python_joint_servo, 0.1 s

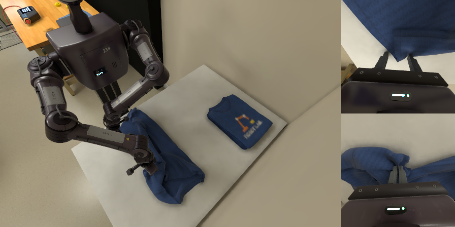R joints 89 14 -119 65 -59 7 52, 588 -110 35, 9 0 -100, -100 -4 -9, 4. L joints 84 -11 -118 93 -49 -14 102, 304 -168 16, 6 -26 -96, 100 2 6, 54. Torso joints 759. Base. Camera 819 -166 942, -41 35 -84, 65 76 0
right.servo_j([1.548, 0.245, -2.079, 1.126, -1.036, 0.116, 0.907])
right.gripper.move(0.004)
left.servo_j([1.467, -0.194, -2.063, 1.623, -0.858, -0.248, 1.777])
left.gripper.move(0.054)
torso.move(0.759)
base.move(0.000, 0.000, 0.000)

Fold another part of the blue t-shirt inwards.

right.servo_j([1.548, 0.245, -2.079, 1.124, -1.036, 0.119, 0.903])
right.gripper.move(0.000)
left.servo_j([1.466, -0.200, -2.071, 1.611, -0.859, -0.268, 1.780])
left.gripper.move(0.047)
